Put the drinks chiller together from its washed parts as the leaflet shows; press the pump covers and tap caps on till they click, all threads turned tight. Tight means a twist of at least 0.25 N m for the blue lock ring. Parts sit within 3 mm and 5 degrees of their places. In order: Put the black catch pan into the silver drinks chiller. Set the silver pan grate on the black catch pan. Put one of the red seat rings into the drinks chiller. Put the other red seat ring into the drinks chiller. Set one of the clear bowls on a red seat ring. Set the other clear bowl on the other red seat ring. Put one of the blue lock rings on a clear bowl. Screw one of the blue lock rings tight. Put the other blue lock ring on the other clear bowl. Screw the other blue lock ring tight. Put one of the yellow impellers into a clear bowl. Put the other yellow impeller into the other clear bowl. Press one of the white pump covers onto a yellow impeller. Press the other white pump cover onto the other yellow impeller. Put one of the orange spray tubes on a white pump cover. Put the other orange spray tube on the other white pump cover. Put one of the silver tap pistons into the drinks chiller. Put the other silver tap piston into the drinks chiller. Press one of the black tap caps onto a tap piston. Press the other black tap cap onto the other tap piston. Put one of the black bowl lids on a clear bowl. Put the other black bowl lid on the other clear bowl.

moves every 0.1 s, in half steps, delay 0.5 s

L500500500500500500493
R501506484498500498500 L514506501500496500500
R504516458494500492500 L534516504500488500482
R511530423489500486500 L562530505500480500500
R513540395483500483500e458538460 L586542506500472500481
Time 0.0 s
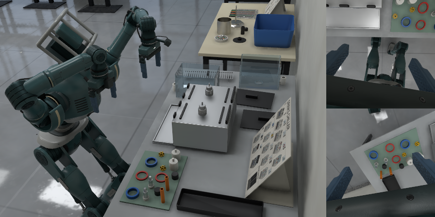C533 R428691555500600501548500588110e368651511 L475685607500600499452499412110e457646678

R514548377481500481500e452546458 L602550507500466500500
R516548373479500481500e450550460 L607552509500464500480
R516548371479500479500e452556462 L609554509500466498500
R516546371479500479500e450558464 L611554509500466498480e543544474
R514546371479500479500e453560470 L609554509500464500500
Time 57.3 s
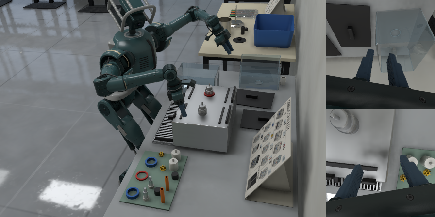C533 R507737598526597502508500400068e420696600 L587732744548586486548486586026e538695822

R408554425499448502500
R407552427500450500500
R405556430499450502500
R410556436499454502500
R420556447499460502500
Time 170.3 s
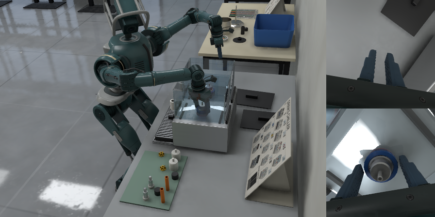C533 R532745615513598512571500429066e450690597 L569733733513599496498497400018e536692803

R500500500499386502500
R501500498499386502500
R499502497500386500500
R499500497500412500487
R500500500500454500500
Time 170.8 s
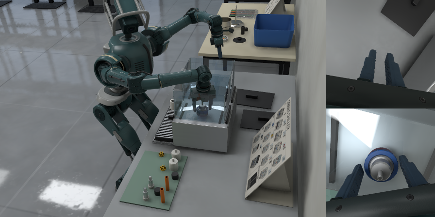C533 R531745615496598517597500525066e457695600 L569733732513599496498497400018e536692803

hold
hold
hold
hold
hold
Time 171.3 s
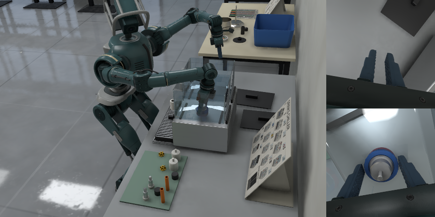C533 R531745614484599507540500592058e464696605 L569733732513599496498497400018e536692803

hold
hold
R500502500
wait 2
R500502500500546500500
R500502500500592500500e482496487
R500502500500612500500
R500502500498614499500
R500504500499614497500
R500504500501614498500
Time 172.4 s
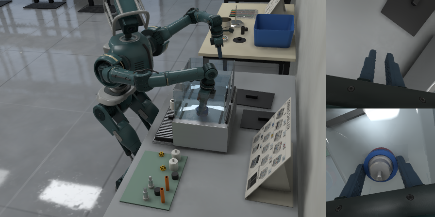C533 R531745615484599507540500591057e465696605 L569733733513599496498496400018e536692803

R502502501501612498500e465486480
R502502501500612500500
R502502501501614498500
R502502501499614497500
R502502501499614497500e479470499
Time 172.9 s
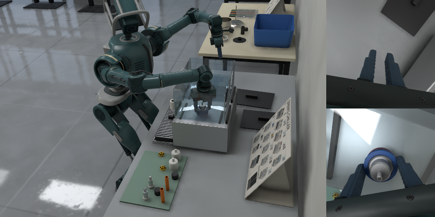C533 R531745615498599517599500514057e458695600 L569733733513599496498496400018e536692803

R500502500501614498500
R500502500501614498500
R500502500500614500500
R500502500500614500500
R500502500500614500500e519470524
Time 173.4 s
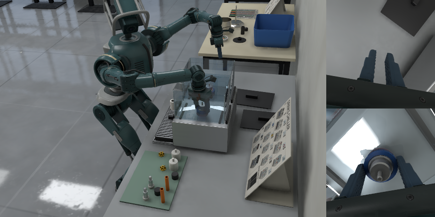C533 R532745615513599511563500422057e450691596 L569733732513599496498497400018e536692803

R500502500500614500500
R500502500500614500500
R500500500500614500500
R500500500500610500500
R500500500498586499500e526486527
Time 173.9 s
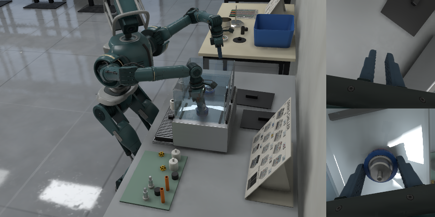C533 R532745614517598494465500406057e449684599 L569733732513599496498497400018e536692803

R500500500498558499500
R500500500500544500500
R500500500500542500500
R500500500500542500500
R500500500500542500500
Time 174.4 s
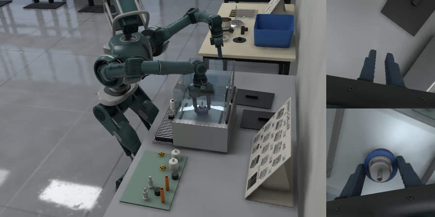C533 R531745614504599483402500479057e456678606 L569733732513599496498497400018e536692803

R501500498500542500500
R500500500500540500500
R502500501500528500500
R502500501
hold
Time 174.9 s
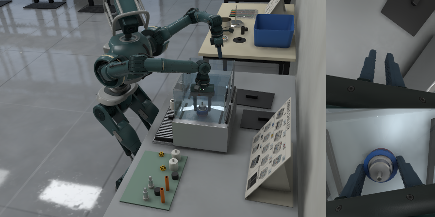C533 R531746614497598483402500520056e460677609 L569733732513599496498497400018e536692803

hold
R502500501500502500511
hold
hold
hold
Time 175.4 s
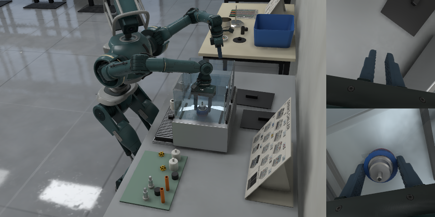C533 R531746614493598484408500540057e462677611 L569733732513599496498497400018e536692803

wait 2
R500476500
R499446497
R498412493501496498500
R497392484500490500497
R492384469500478500500
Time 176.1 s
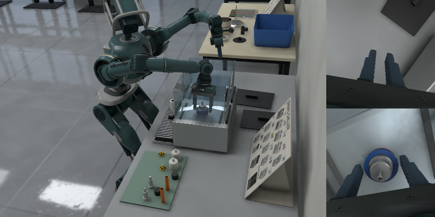C533 R531746614492598484409499541068e462677611 L569733732513599496498497400018e536692803

R486386456500466500500
R482394444500460500500
R479408441499456502495e476476502
R473436434499448502500
R465464427499438502496
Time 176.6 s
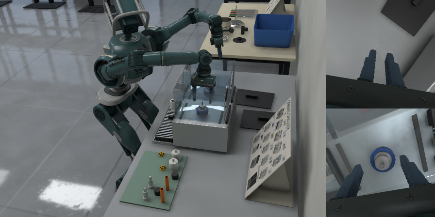C533 R531729612494599484408500538065e460672613 L569733732513599496498497400018e536692803

R457490420500430500500
R452508422500428500500
R451536432500432500500
R453560442499440502495
R453584450499444502500
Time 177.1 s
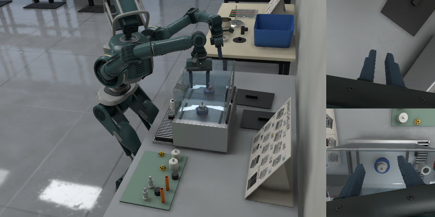C533 R526704598500599483400500501060e453666612 L569733733513599496498496400018e536692803

R451598454500444500497
R448606457500444500500
R445604460500446500497e433552468
R443604464502446501500
R440604467502446501500
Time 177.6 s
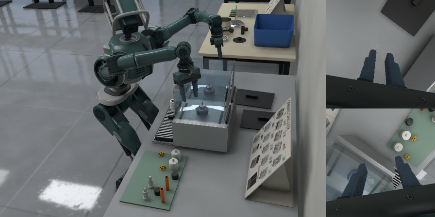C533 R514709579510599486417500444051e436672599 L569733732513599496498496400018e536692803

R437606468500446500500
R437604470500448500495
R439604475500452500500
R446600480500458500500
R460588487499470502500
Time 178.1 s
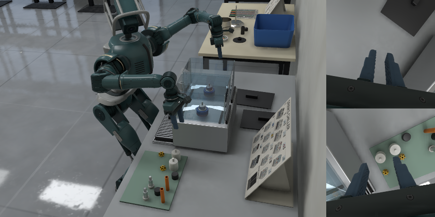C533 R500735568516598492455500411045e418686589 L569733733513599496498496400018e536692803

R479566494499484502500
R493534497500494500500e500502500
R498510499
hold
hold
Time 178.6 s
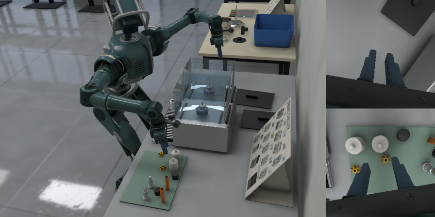C533 R485763561518598500498500400040e404700586 L569733732513599496498496400018e536692803

R498520499
R498540499
R497556501
R499558502
R499550502
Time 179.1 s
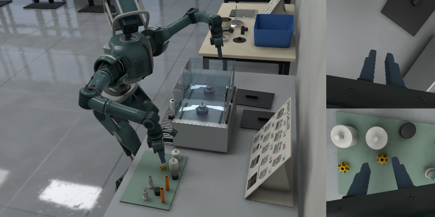C533 R482772560517598501506500400040e404702586 L569733732513599496498497400018e536692803

R500534500
R500516500
R500506500
hold
R500500500500500500460
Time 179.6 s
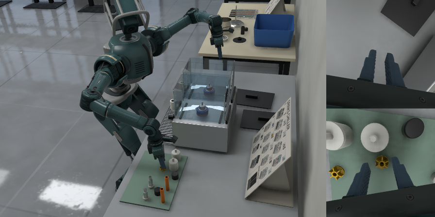C533 R481782560517599501505500400040e405705586 L569733732513599496498497400018e536692803

hold
hold
hold
hold
hold
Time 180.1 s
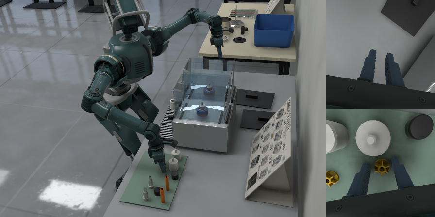C533 R481787560517598501505500400040e406706585 L569733732513599496498497400018e536692803

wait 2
R502472501
R505442504
R516410515
R524392526e499464504
R534380534
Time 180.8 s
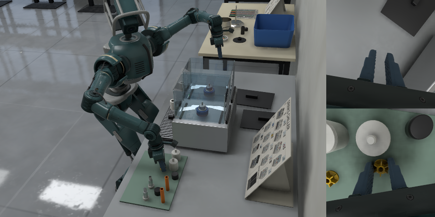C533 R481787560517598501505500400027e406706585 L569733732513599496498497400018e536692803

R540382541
R543384544
R543384544
R543382544e536446511
R543382544
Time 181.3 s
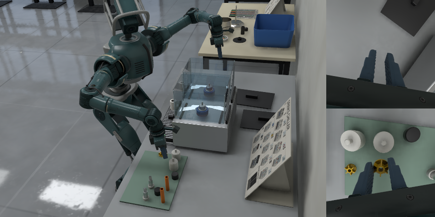C533 R485767564518598501505500400027e404702586 L569733732513599496498497400018e536692803

R541382543
R543384544
R543386544500502500500
R544394547
R549420552
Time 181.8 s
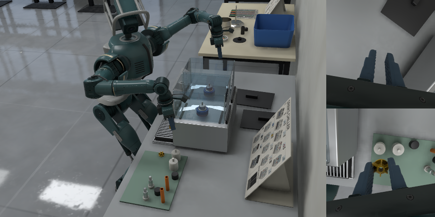C533 R496736575517598501506500400027e412690588 L569733732513599496498497400018e536692803

R557448560e558460534
R568480570e560470533
R574506575e561484531
R566542568
R554570556
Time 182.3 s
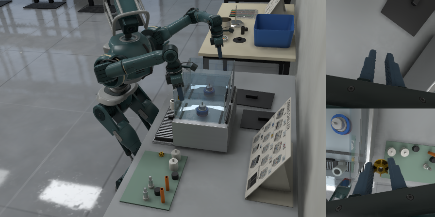C533 R507706588517599501505500400027e425676594 L569733732513599496498497400018e536692803

R544594547
R540604543501498498500
R530592533
R519568522
R508536512
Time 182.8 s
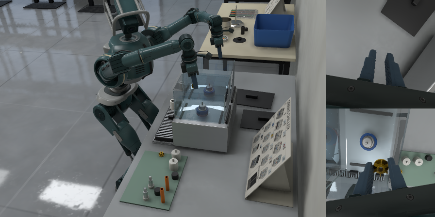C533 R524707606516599501505500400027e441670602 L569733733513599496498497400018e536692803

hold
R500500500
hold
R500502500
R498504499
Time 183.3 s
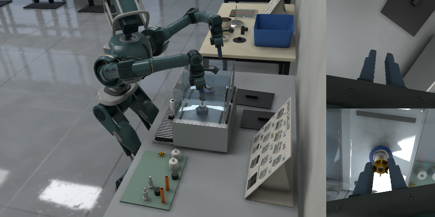C533 R532729614517599501506500400027e448678601 L569733732513599496498497400018e536692803

R496508499
R498510499
R500512500
R500512500
R500512500
R500512500
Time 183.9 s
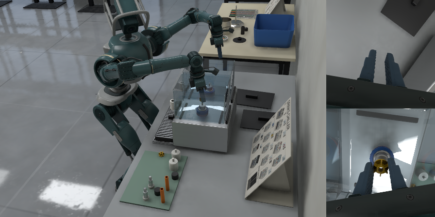C533 R532730614517598501506500400027e449679601 L569733732513599496498497400018e536692803

R500512500e499496502
R500510500e499496502
R500510500
R500512500
R500512500
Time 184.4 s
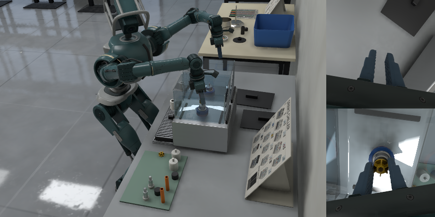C533 R532734615517598501506500400027e449680600 L569733732513599496498497400018e536692803

R500510500
R500514500
R500518500
R500522500
R500502500
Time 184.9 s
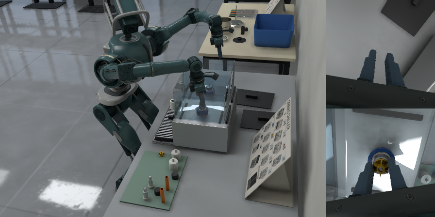C533 R532737614517599501506500400027e449680600 L569733732513599496498497400018e536692803

hold
hold
hold
R500502500500500500500
hold
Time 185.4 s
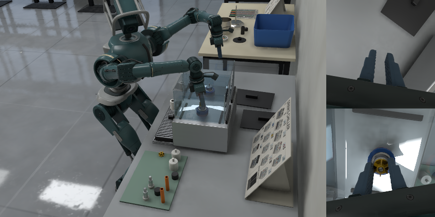C533 R532737614518598501506500400027e448680600 L569733733513599496498496400018e536692803

R500502500500500500511
hold
hold
hold
hold
hold
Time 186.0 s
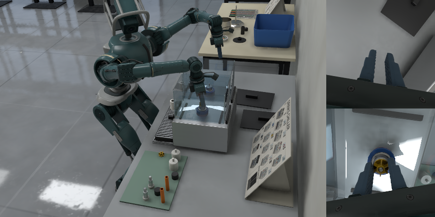C533 R532737614518598501505500400027e448680600 L569733732513599496498497400018e536692803

R500474500
R496446499500498500500
R486416492500488500500
R470400482499478502500
R456394475500468500500
R445400471500458500500
R436418465499450502500
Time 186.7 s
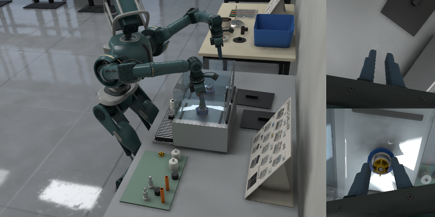C533 R532737614517598501505500400038e448680600 L569733732513599496498497400018e536692803

R429442461501446503500
R416470456501438503500e440508477
R408490450499432502500
R414510455500436500500
R429530461502444501500
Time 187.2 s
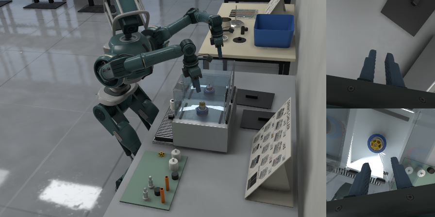C533 R523710610517598505528500404038e441674600 L569733732513599496498497400018e536692803

R444562468501456503500
R455586477499466502500
R460606481499470502500
R463614480500470500500e454546485
R463618480500472500500
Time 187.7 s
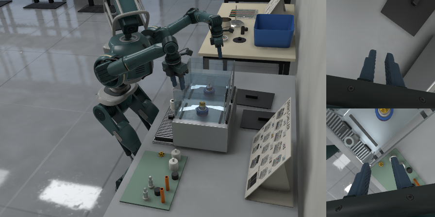C533 R502703598512598513575499434038e425677593 L569733732513599496498496400018e536692803

R464618482500474500503
R466620483499476502500
R470618484500478500500
R473616486500482500500
R476614489500484500500
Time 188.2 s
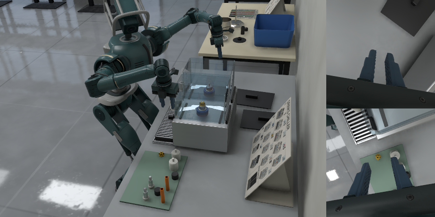C533 R490726591507598516593500462038e413690588 L569733732513599496498496400018e536692803

R484592492500488500500e496518499
R491568496500494500500
R497534497
hold
hold
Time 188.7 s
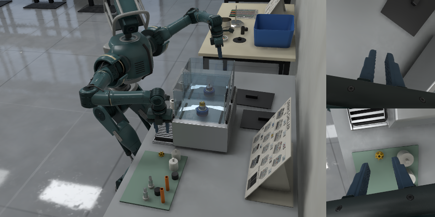C533 R481757587503598517598500482041e405702586 L569733732513599496498496400018e536692803

hold
hold
R499520502
R497540501
R497556501
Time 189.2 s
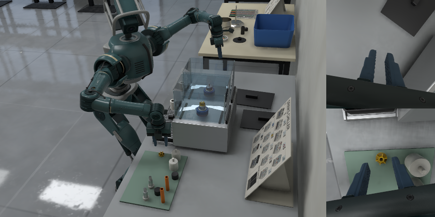C533 R479772585502599517599500488041e404705586 L569733732513599496498497400018e536692803

R500558500
R500550500
R500534500
R500518500
hold
hold
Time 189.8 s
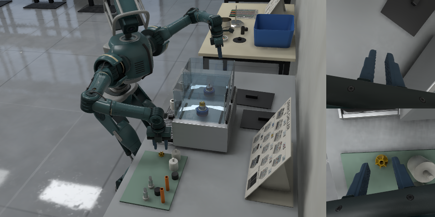C533 R479779585502598517599500488041e405707586 L569733732513599496498497400018e536692803

R500500500500500500460
hold
hold
hold
hold
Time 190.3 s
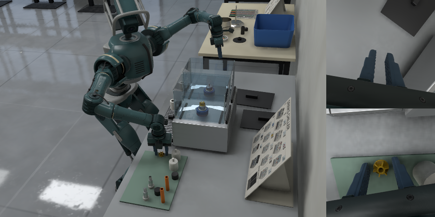C533 R479787585502599517599500488041e407709585 L569733732513599496498497400018e536692803

hold
hold
hold
E508500
E530500
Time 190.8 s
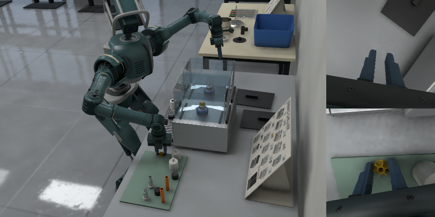C533 R479787585502599517599500488027e407709585 L569733732513599496498497400018e536692803

E556500
E570500
E562500
hold
hold
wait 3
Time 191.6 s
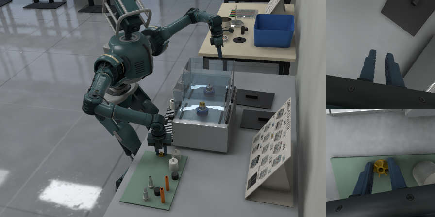C533 R479787585502599517599500488027e407709585 L569733732513599496498497400018e536692803

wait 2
R498472503
R497444510
R495416529500504500500
R491400549500508500500
R492392565500512500500e477472507
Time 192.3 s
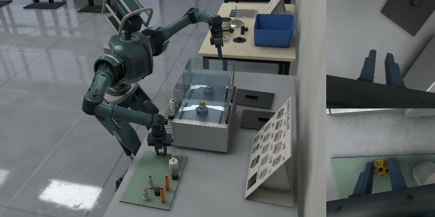C533 R479787585502599517599500488027e407709585 L569733732513599496498497400018e536692803

R493392573502512501500
R499392578502514501500
R505394578502516501500
R513392577502516501500
R520392575503516500500e536450503
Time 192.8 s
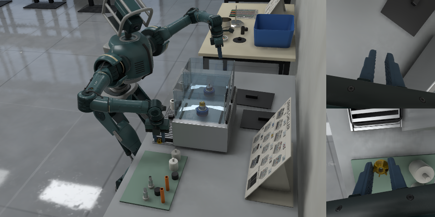C533 R477769593503599516599499484027e401706586 L569733732513599496498497400018e536692803

R531392571501518498500e548438507
R539392567500520500500
R548392561500520500500
R556396555502518501500
R563402550501518498500e572432532
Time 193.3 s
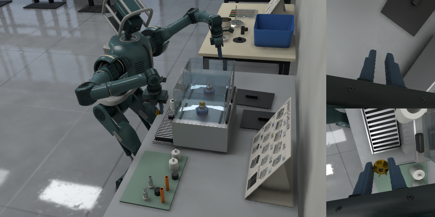C533 R478740613505599516596500471027e402698587 L569733732513599496498497400018e536692803

R571418546501520498500e571434539
R584446546500524500500
R601474547500526500500
R614492547500528497500
R619500546500528497500
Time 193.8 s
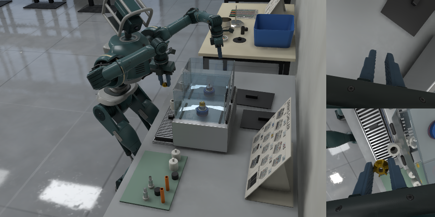C533 R490712629507599515589500455027e418681591 L569733732513599496498497400018e536692803

R616508547500528497500e595482568
R608518545500526497500
R590544541500524497500
R573574537498520499500
R559598535500516500500
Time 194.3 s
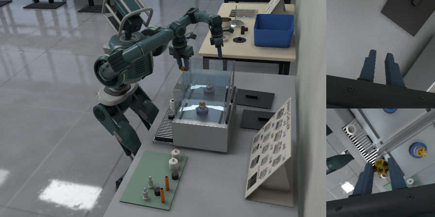C533 R511701641510599514578501438027e440668603 L569733732513599496498497400018e536692803

R552606534501514498500
R539594528500512497500
R524570521500508497500
R510538510
R503514502
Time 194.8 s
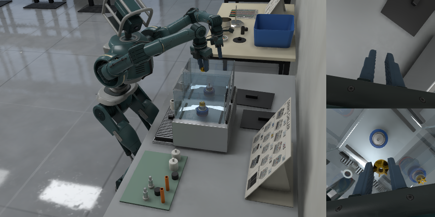C533 R539712654513599510561500421027e461668618 L569733732513599496498497400018e536692803

hold
hold
hold
R497502500
R494506501
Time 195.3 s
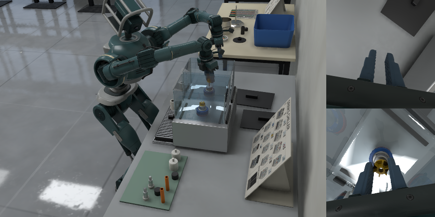C533 R546730660515598509555500416027e470676621 L569733732513599496498497400018e536692803

R494508501
R497510500
R500510500
R500512500
R500512500
R500510500
R500510500e500496503
